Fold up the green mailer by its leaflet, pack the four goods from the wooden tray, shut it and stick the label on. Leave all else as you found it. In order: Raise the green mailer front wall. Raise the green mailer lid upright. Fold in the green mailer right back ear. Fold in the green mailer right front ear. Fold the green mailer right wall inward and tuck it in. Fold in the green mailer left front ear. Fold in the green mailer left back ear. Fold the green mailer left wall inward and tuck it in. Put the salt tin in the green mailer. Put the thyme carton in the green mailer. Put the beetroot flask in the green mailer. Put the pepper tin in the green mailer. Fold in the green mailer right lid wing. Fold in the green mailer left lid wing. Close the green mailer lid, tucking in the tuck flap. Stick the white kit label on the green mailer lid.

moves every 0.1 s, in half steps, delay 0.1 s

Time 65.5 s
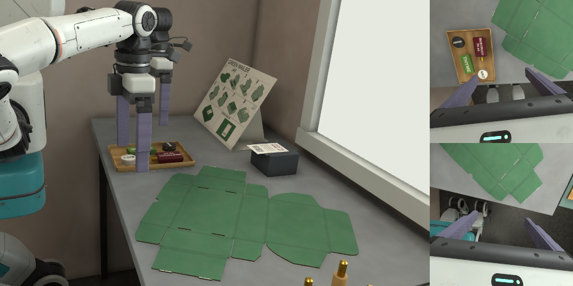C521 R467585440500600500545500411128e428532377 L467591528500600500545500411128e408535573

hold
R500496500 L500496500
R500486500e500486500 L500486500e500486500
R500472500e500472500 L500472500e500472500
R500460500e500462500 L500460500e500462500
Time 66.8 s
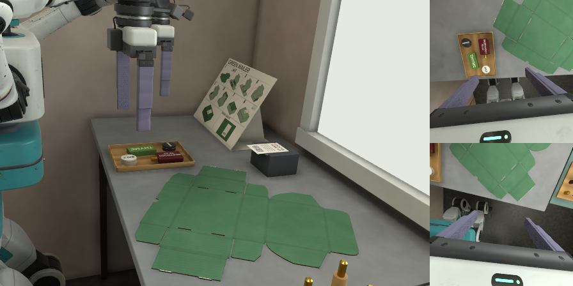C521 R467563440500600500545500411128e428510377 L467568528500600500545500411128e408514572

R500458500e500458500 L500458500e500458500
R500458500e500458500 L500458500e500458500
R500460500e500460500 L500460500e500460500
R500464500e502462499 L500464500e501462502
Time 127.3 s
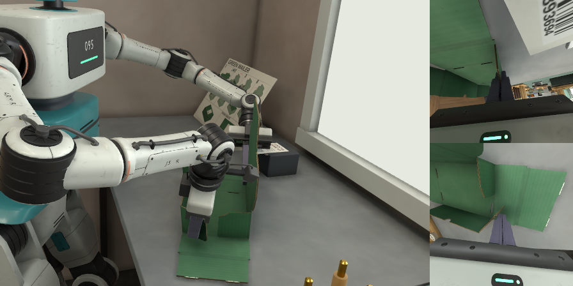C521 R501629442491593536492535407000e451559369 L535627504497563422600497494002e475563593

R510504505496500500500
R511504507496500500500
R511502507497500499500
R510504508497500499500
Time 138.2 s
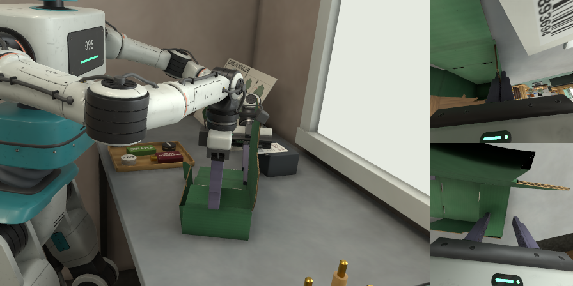C521 R512615455501600501494501400062e472547391 L536627505497563422600497494002e475563592

R503504501
R503504501
R503506501
R502516503498500494500
R503526508499500487495
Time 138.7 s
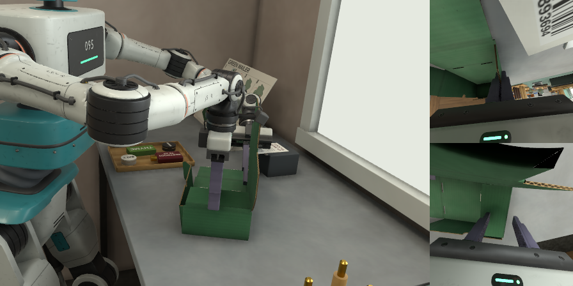C521 R512615455501600501494501400062e472547391 L536627505497563422600497494002e475563592

R503532508499500479500
R503530505498500475491
R503526505499500468500
R502522506499500465496
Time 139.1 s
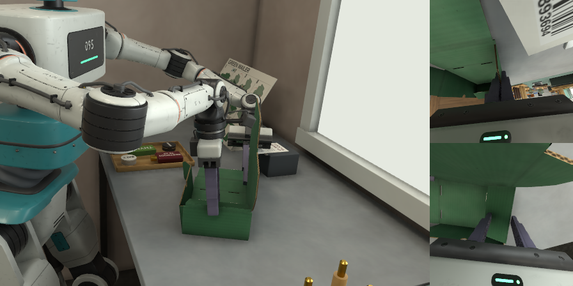C521 R512621457518598499494500400053e470550388 L536627505497563422600497494002e475563592

R498520504499500468500
R495520503499500472492
R494518502500500474500
R492520505501498478490e496516500
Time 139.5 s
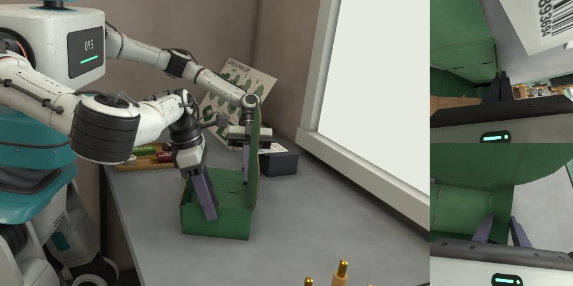C521 R512624456542591497494500400043e467554385 L536627505497563422600497494003e475563592

R495518503501498487489e496508498
R495516503502498496490 L496522498500500500527
R496514500502500503490
R494514499502500506490
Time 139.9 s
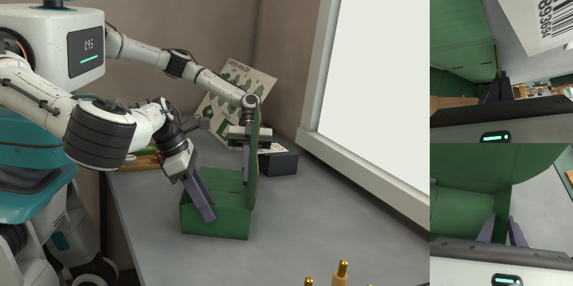C521 R511625455552585497494500400032e467554384 L536627505497562422600497494002e475563592

R495514496500498504490 L498512497
R496514493500498504490 L503492498
R496514490500500504490 L502490499
R495514489499500506490 L502486506
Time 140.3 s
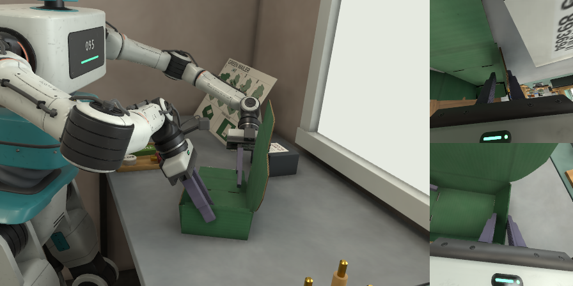C521 R511625455552586498494502400026e465554382 L535628504497562422600497494030e475564592

R496514486498500504490 L503464538501500502500
R496514486498500504490 L504440573502502503494
R496514486498500504490 L494432584503508498500
R496514490498500504490 L477440572505518485487
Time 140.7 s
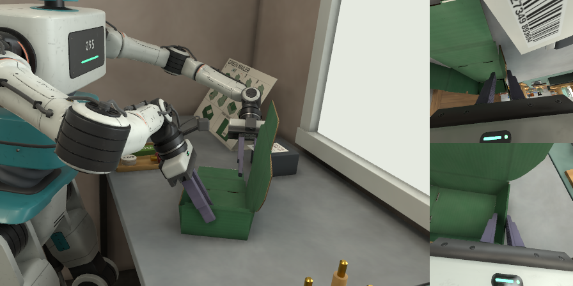C521 R511625454552586499494502400022e465554381 L536621513496563422600498494030e473560597

R496514490498502504490 L437456535510540463500e460462549
R497514492496502505490 L405468496514560444480
R498514494499500506490 L405476454515570434500
L427482421516572431491
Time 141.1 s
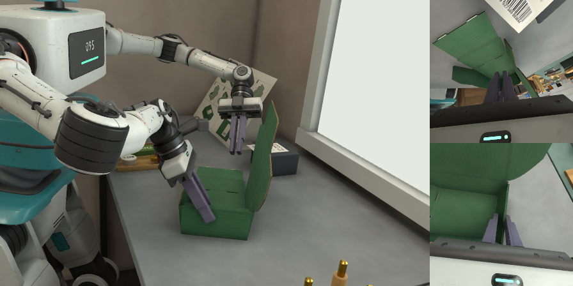C521 R511625453552586498494501400019e465554381 L523610521493569428591474466009e464552607

L459490394518572432500
R497512495498500504500 L486494381517572433500
R498512497 L508500377517572433500e577492420
L520504378514566437500e576488410
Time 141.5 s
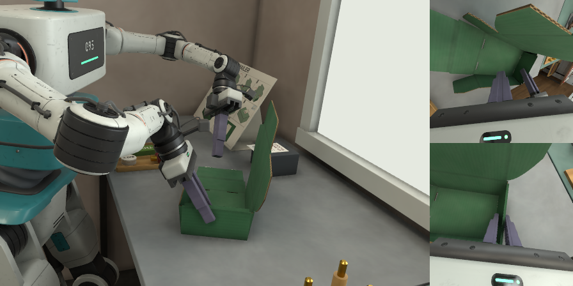C521 R511625453551586498494501400016e464554381 L513608500497581441537446425000e471550601

L524502374510544456500e571490396
L521500368503520479500e561498391
L513504364500506493500e551502385
R497510499499500503490 L507514373e539506386
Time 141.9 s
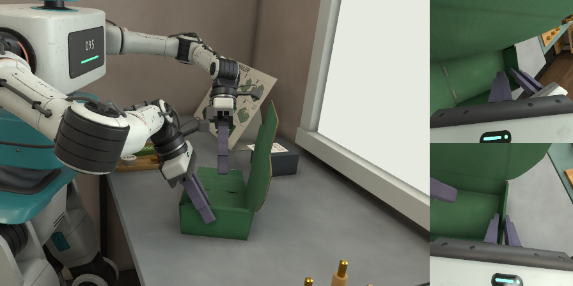C521 R511625453551586498494501400014e464554381 L517608469505584447489447416000e489549572

L503532411
L501548457
R498510501499500503494 L503548489
R500512500499500503497 L503538501
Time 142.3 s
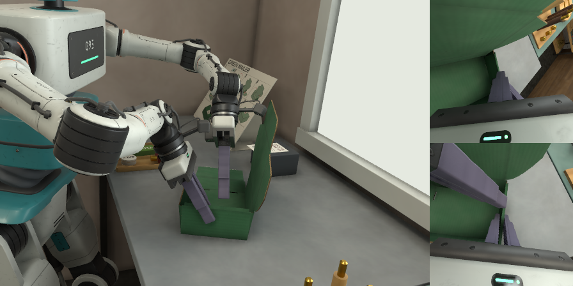C521 R510625453551586498494501400010e464554381 L516615453505585447489448415000e491553560

R500516500 L502530506
R500520500499500503497 L501538509
R500524500499500503504 L502550511
R500530500 L500558512
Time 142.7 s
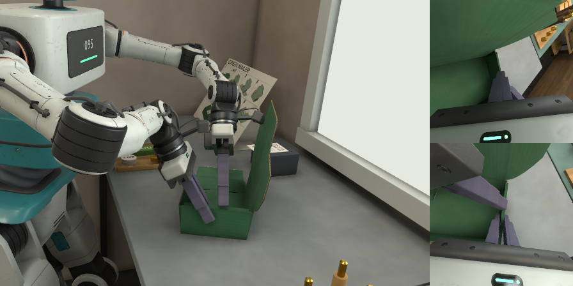C521 R510626453552586498494501400010e464555381 L517617453506583444489445417000e491555562

R500534500 L500560512
R498538501 L500560512
R498536501501500509500
hold
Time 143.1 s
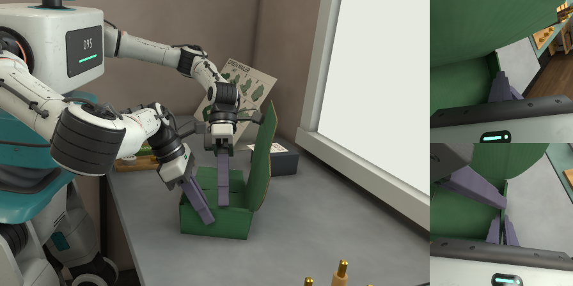C521 R510627452553585497494500400009e464556381 L517617453506581442489443419000e490556563

hold
hold
hold
hold
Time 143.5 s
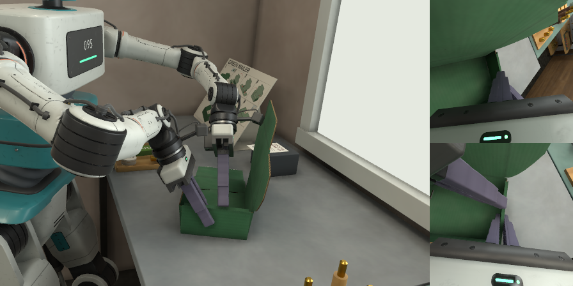C521 R510628452552585497494500400009e464556381 L517617453506581442489443419000e490556563

R501526502 L500562512
R501530502 L502566511
R501534502
R499536503
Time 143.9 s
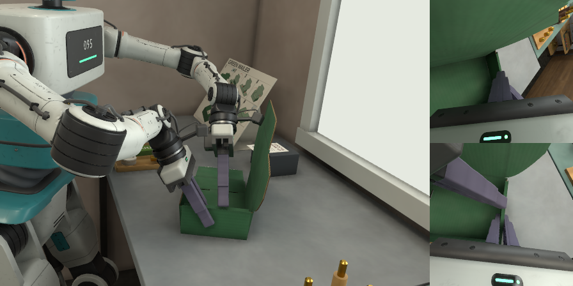C521 R510628452552585497494500400009e464556381 L517617453506581442489443419000e490556563

hold
hold
hold
hold
